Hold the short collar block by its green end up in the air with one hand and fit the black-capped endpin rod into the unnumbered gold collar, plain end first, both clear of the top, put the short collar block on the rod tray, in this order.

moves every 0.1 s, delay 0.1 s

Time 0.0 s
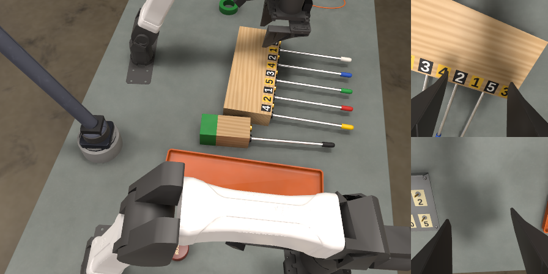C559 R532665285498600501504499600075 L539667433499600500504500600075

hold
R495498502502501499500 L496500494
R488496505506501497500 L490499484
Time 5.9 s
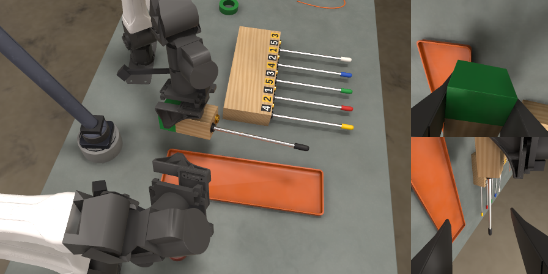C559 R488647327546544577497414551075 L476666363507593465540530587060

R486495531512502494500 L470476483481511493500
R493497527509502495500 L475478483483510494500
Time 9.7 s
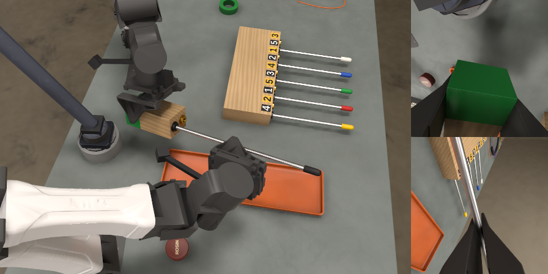C559 R517649343552531580501407536007 L461663363506588453553537576060

R516496511 L504489488493500499500
R514497513 L504489487
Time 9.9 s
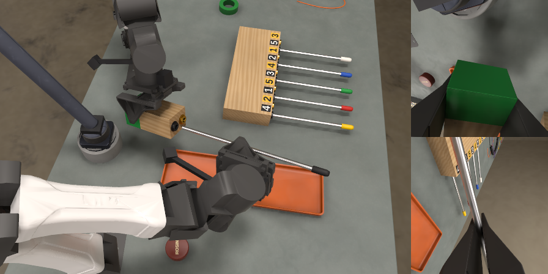C559 R521648343551531580501407535007 L462664363506588453553537576060

R511497514 L505488487
R507495510 L508488487495500499500
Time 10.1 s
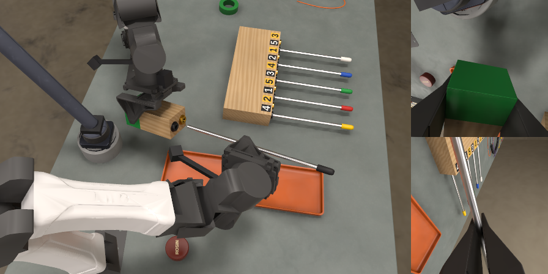C559 R522650345551531580501407536007 L462663363506588452553538576060

R505493507 L510488487
R504491504 L508488487
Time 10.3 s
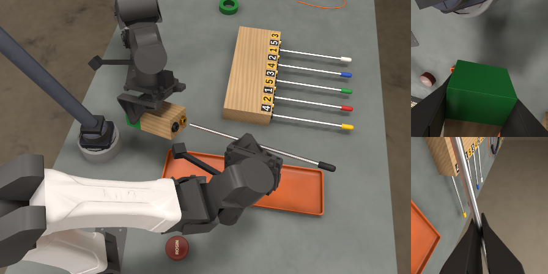C559 R523651347551531580501407536007 L463663362506588453552538576060

hold
hold
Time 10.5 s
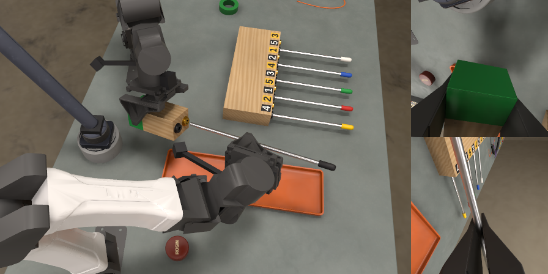C559 R523651347551531580501407536007 L464663362506588453552537577060

hold
L504488488
L506487487
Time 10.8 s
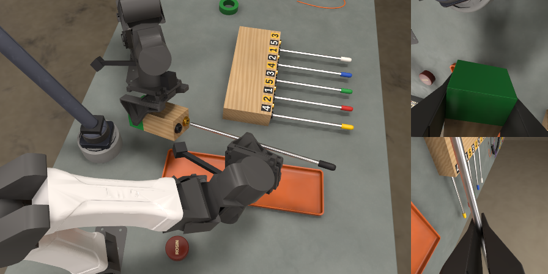C559 R523651347551531580501407536007 L464663362506588453552537577060

L506487485494500499500
L506488485494499499500
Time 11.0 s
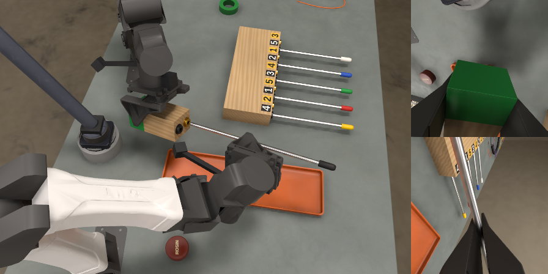C559 R523651347551531580501407536007 L465663361506588453552538577060

L506488486
L506488487
